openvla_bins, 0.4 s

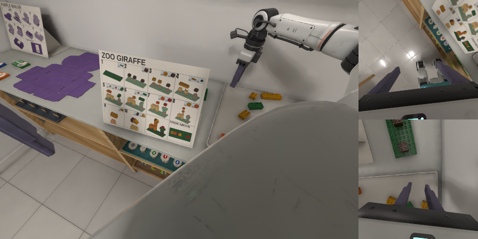R 277 -187 669, -6 59 80, 57 -64 51, 45. L -277 79 198, 0 62 78, 80 -47 37, 128. Base. Head -37 52. Camera 499, 0 -62 -78

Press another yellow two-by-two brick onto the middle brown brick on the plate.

193 145 131 123 146 137 90 128 128 128 128 128 128 255 128 128 128 128 128
